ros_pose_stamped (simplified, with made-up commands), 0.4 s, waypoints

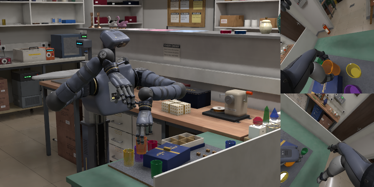R 549 -308 356, 0 0 -100, 100 0 0, 96, tips 15 -12 123, 21 106 124, 4 106 125, -13 107 122, -28 104 102. L 523 -190 155, 1 0 -100, -68 73 -1, 45, tips 15 -16 124, 24 -76 125, 6 -76 125, -10 -41 58, -21 -40 52. Base. Camera 1796 -1343 737, -73 66 -21, 67 74 -1
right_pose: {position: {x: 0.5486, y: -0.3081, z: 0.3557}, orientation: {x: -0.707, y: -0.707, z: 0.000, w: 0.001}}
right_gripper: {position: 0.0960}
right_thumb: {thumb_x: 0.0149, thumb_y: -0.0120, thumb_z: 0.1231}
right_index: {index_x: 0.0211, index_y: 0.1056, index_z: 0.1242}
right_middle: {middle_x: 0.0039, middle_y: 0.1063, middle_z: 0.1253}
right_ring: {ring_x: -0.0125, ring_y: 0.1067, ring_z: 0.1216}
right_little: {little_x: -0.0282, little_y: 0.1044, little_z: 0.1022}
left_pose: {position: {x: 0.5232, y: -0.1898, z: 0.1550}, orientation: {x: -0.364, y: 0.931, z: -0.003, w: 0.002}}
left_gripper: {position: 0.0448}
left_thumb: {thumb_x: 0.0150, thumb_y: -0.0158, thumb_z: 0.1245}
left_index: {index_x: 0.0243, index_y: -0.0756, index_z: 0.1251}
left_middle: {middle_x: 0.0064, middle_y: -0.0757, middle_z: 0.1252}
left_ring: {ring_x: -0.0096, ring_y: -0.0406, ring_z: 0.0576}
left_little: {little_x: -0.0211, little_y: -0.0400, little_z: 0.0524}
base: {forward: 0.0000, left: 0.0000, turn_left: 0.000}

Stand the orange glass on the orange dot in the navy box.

right_pose: {position: {x: 0.5485, y: -0.3077, z: 0.3558}, orientation: {x: -0.707, y: -0.707, z: 0.000, w: 0.000}}
left_pose: {position: {x: 0.5034, y: -0.0920, z: 0.1694}, orientation: {x: -0.364, y: 0.931, z: -0.001, w: 0.000}}
left_gripper: {position: 0.0303}
left_thumb: {thumb_x: 0.0158, thumb_y: -0.0279, thumb_z: 0.1231}
left_index: {index_x: 0.0229, index_y: -0.0705, index_z: 0.1244}
left_middle: {middle_x: 0.0063, middle_y: -0.0699, middle_z: 0.1240}
left_ring: {ring_x: -0.0106, ring_y: -0.0414, ring_z: 0.0568}
left_little: {little_x: -0.0214, little_y: -0.0417, little_z: 0.0508}
